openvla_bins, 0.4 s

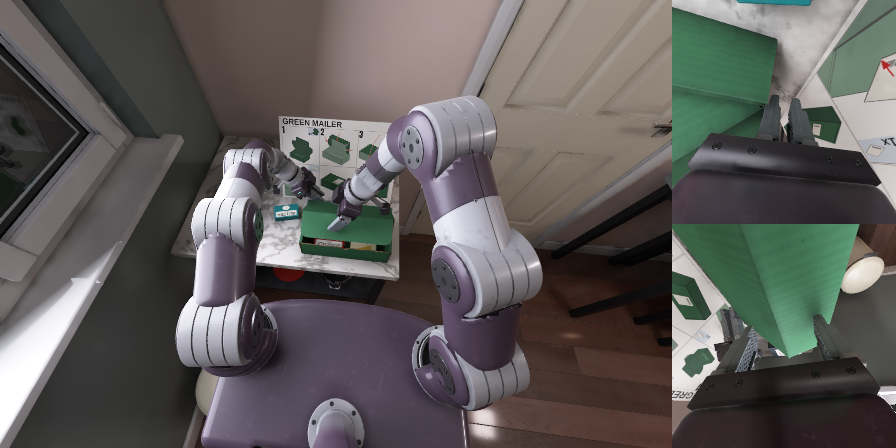R -2 -27 784, -41 38 83, -12 88 -46, 79. L -59 -98 982, 57 42 70, 3 -87 50, 16. Base. Camera 1649, 0 -51 -86

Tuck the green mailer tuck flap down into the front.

128 131 135 129 128 128 192 128 128 128 128 128 128 44 128 128 128
